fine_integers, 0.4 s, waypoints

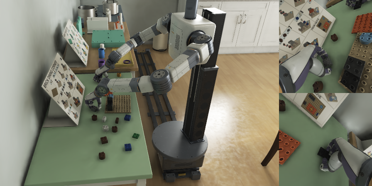R 576 -238 -5, 0 0 -100, 98 -18 0, 16, tips 16 25 105, 17 68 106, 6 44 72, -10 40 64, -21 39 58. L 673 94 22, -1 0 -100, -64 77 0, 42, tips 15 -18 124, 24 -75 125, 6 -75 125, -10 -40 66, -21 -39 60. Base. Camera 807 1355 918, -27 -80 -53, -95 30 3
57576,-23759,-530,24121,20094,-35,1600,1631,2502,10526,1736,6824,10573,610,4380,7185,-976,4049,6372,-2145,3923,5773,67295,9432,2179,10630,-29507,-46,4157,1521,-1841,12444,2413,-7545,12503,592,-7450,12516,-989,-4047,6571,-2142,-3901,5989,0,0,0

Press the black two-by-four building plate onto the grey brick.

57578,-23762,-485,24118,20095,-25,33,1753,3740,10241,1952,5640,10220,610,4385,6725,-971,4043,5919,-2045,4023,5473,67299,9432,1879,10646,-29525,-35,2872,1528,-2481,12447,2413,-6971,12501,590,-6609,12516,-990,-4051,6586,-2134,-3931,5949,-1,-1,-4
